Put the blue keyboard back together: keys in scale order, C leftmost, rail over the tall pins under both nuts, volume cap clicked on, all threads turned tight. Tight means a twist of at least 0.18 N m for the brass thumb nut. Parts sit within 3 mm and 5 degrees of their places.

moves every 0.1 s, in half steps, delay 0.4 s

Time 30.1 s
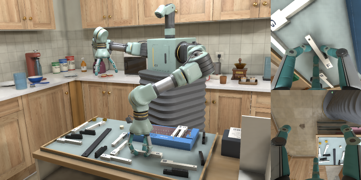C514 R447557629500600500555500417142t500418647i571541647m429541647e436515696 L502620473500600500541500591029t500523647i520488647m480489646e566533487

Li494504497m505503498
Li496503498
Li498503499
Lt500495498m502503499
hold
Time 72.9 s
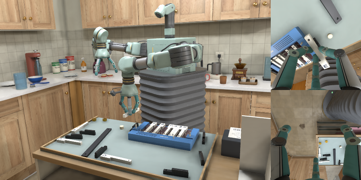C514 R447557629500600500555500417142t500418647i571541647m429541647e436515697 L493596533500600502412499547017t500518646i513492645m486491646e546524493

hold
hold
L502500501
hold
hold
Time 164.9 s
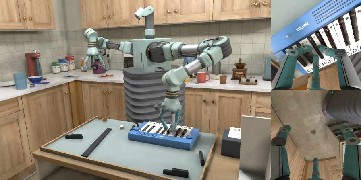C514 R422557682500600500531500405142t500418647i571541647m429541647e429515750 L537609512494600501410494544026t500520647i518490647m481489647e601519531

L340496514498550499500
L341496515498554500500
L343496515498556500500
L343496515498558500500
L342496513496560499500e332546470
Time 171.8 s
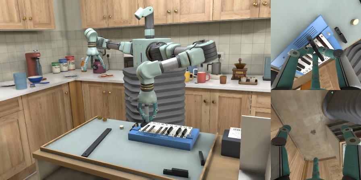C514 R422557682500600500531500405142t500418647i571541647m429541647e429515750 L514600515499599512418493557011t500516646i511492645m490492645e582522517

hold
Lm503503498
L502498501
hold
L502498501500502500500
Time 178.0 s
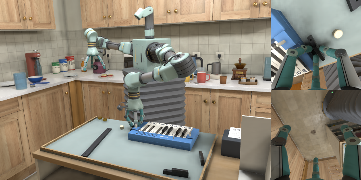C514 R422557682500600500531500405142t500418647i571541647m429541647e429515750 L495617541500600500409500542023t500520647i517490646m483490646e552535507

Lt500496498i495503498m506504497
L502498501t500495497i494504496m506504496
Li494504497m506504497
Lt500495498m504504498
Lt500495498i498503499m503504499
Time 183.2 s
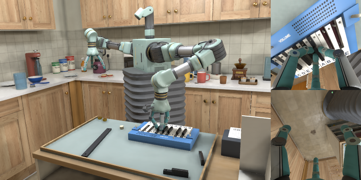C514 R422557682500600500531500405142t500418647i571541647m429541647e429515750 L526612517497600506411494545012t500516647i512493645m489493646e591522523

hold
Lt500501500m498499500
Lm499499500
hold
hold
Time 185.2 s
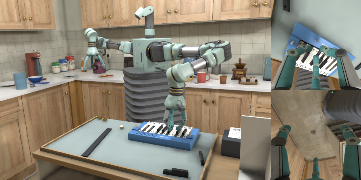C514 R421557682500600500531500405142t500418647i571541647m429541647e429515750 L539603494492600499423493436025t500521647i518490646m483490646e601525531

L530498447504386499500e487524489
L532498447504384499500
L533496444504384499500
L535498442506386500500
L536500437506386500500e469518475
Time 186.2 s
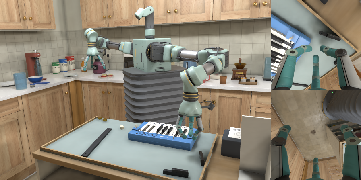C514 R422557682500600500531500405142t500418647i571541647m429541647e429515750 L552603471498600497569499428025t500521647i518490646m482490646e597533527

L510518489
L504504499498494500500
L503498503
hold
L500496502500500500500
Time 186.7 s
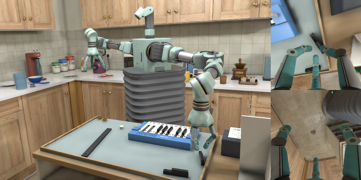C514 R422557682500600500531500405142t500418647i571541647m429541647e429515750 L558609459500600500598500482025t500521647i518490646m482490646e589536521

hold
hold
hold
hold
hold
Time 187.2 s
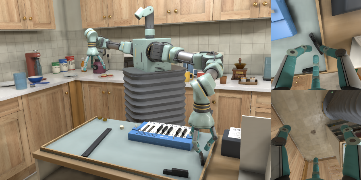C514 R422557682500600500531500405142t500418647i571541647m429541647e429515750 L559610459500600500599500485025t500521647i518490646m482490646e589536521

L503496505
hold
hold
L501496504
hold
hold
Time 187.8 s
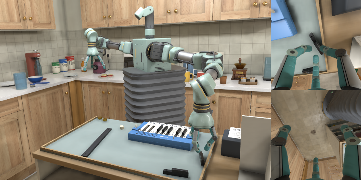C514 R422557682500600500531500405142t500418647i571541647m429541647e429515750 L559610459500600500599500485025t500521647i518490646m482490646e588536521

hold
L500508502
L500520502e493514496
L500530500e491518496
L500532500
L500526502
L500520502
hold
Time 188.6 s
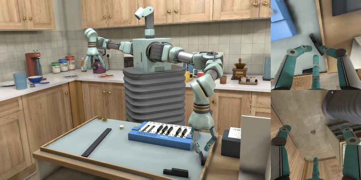C514 R422557682500600500531500405142t500418647i571541647m429541647e429515750 L559611459500600500599500485025t500521647i518490646m482490646e588537521

hold
hold
Lt500495500i497502500m503502500
Lt500494500i496502500m504502500
Lt500494500
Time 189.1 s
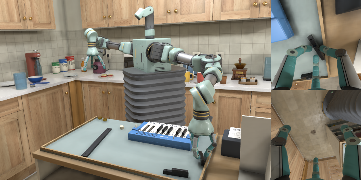C514 R422557682500600500531500405142t500418647i571541647m429541647e429515750 L559617459500600500599500485025t500521647i518490646m482490646e587539521

Lt500498499i499500499m501501499
Lt500496498i495503498m505503498
Lt500495497i494504497m506504497
Lm506504497
Lt500494498
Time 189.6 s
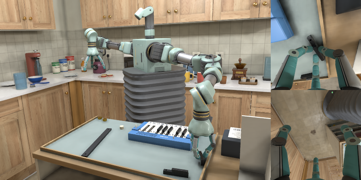C514 R422557682500600500531500405142t500418647i571541647m429541647e429515750 L559617459500600500599500485018t500516647i515491647m485491647e587539521

hold
Li498503499m502503499
Li497503498m504503498
hold
hold
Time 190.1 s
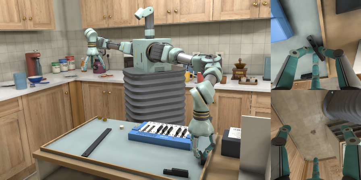C514 R422557682500600500531500405142t500418647i571541647m429541647e429515750 L559617459500600500599500485013t500516646i512492645m489492645e587539521

hold
hold
hold
Lm502504499
hold
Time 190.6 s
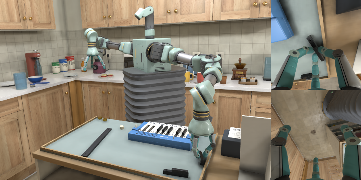C514 R422557682500600500531500405142t500418647i571541647m429541647e429515750 L559617459500600500599500485012t500515647i511492645m490492645e587539521

L501490504
L501476504
L497454511500514500500
L485428529502540500500
L470420551502570501500e529468517
L456434569502594501500e529468517
L450456579504608501500e522476515
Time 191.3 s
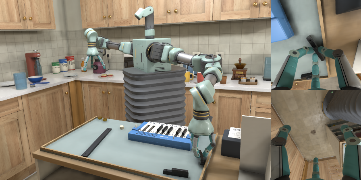C514 R422557682500600500531500405142t500418647i571541647m429541647e429515750 L559616459500600500599500485012t500515647i511492645m489492645e587539521

L450478579504616501500e517478512
L451488576505618503500e510480506
L454494571505618505500e507480504
L456496569505618505500e502484501
L457494567505618505500e500484498
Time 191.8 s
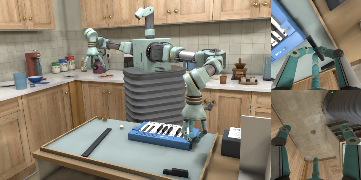C514 R422557682500600500531500405142t500418647i571541647m429541647e429515750 L552604468500600501581501442012t500515647i511492645m489492645e593533524

L459496566506618507500e497486497
L458496564506618507500e493484498
L458496564504618509500e490486494
L458496564504618509500e490486492
L459498566504618509500e490488492
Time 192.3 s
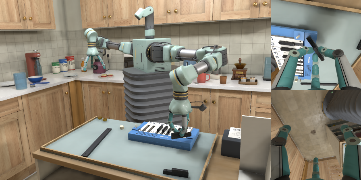C514 R422557682500600500531500405142t500418647i571541647m429541647e429515750 L543603483500600504511504401012t500515647i511492645m489492645e595529525

L457496569504618509500e485488489
L457496569505618511500e480488486
L454496571505618511500e475490484
L451496576505618513500e470494481
L445498586505618513500e470498479
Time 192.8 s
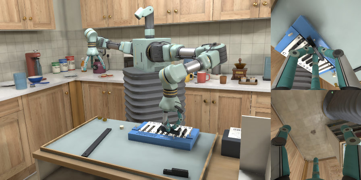C514 R422557682500600500531500405142t500418647i571541647m429541647e429515750 L534602496500600508433506426012t500515647i511492645m489492645e593526524

L443502586505608513500
L448514581505588511500
L462518563504560507500
L479512538501532506500
L492504518500514502500
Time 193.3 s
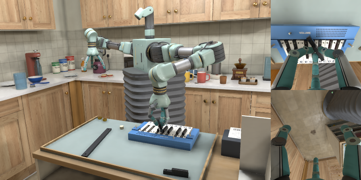C514 R422557682500600500531500405142t500418647i571541647m429541647e429515750 L524602510500599511400500501012t500515647i511492645m489492645e589524521

hold
hold
hold
hold
hold
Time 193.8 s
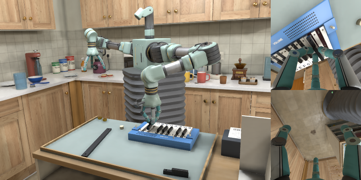C514 R421557682500600500531500405142t500418647i571541647m429541647e429515750 L516605522500599513410495542012t500515647i511492645m489492645e583525518

L500498500
hold
L500498500
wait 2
L500498502502502500500
L502500500504504499500
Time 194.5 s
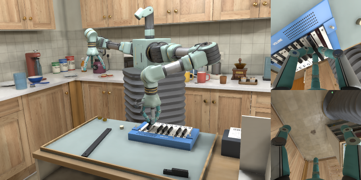C514 R422557682500600500531500405142t500418647i571541647m429541647e429515750 L516605522500599513410495543012t500515647i511492645m489492645e583525517

L502504500
L502508501
L500512502
L500512502
L500512502
L502512501
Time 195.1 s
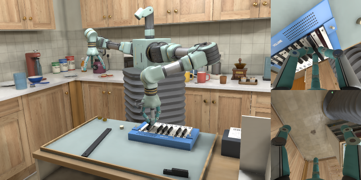C514 R422557682500600500531500405142t500418647i571541647m429541647e429515750 L516606521501599515410494544012t500515647i511492645m489492645e582525517

L502512501498500500500
L503512503494500501500
L503510503491500504500
L503510505489500505500
L503510505487500507500
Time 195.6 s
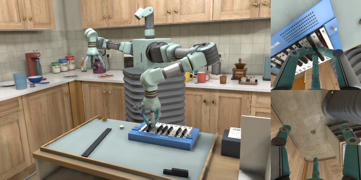C514 R422557682500600500531500405142t500418647i571541647m429541647e429515750 L516609522501599515410494544012t500515647i511492645m489492645e581525516

L503508505487500507500t500496498i499503499m503502498
L503504503489500505500t500499500i499501500m501501500
Lt500501500i501500500m499500500
Lt500502500i502499500m497499500
L500498502t500503500i503498500m497499500
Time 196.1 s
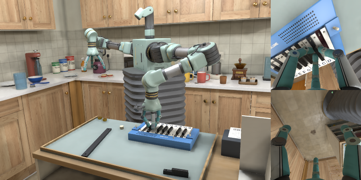C514 R422557682500600500531500405142t500418647i571541647m429541647e429515750 L516612522498600508411495544012t500515647i511492645m489492645e582525517

Li502499500
Lm498499500
Lt500501500
hold
Lt500501499
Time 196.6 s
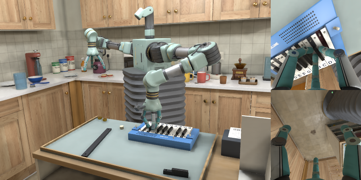C514 R422557682500600500531500405142t500418647i571541647m429541647e429515750 L516612522497600504411495545017t500518647i513491645m487491645e583525517

L502496501t500501500
Li501500501m499500501
Li502500501m498500501
Li503500501
Li502500501
Li502500501m499500501
hold
L497482497m499500500
L487456489
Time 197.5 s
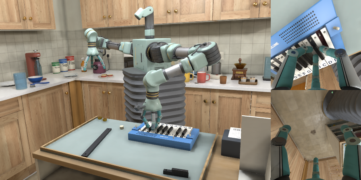C514 R422557682500600500531500405142t500418647i571541647m429541647e429515750 L516612522497600505411495545022t500520647i516491646m484490646e583525517

L461438469
L426436442
L393450420
L375464404
L367474399
L367478398
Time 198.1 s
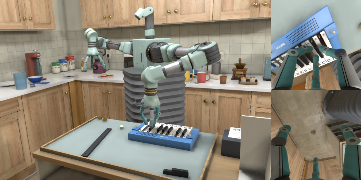C514 R422557682500600500531500405142t500418647i571541647m429541647e429515750 L513606519497600504411495545023t500520647i516491646m483490646e583524517

L369478399
L371478398e354518477
L372478400e346510487
L372480400e339502499
L382488408
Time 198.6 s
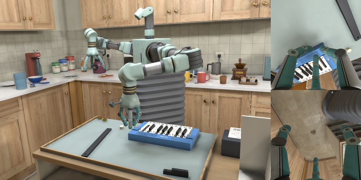C514 R421557682500600500531500405142t500418647i571541647m429541647e429515750 L487599499497600505411495545023t500520647i517491646m483490646e561529508

L405500425
L435508448
L466506471
L489502488
hold
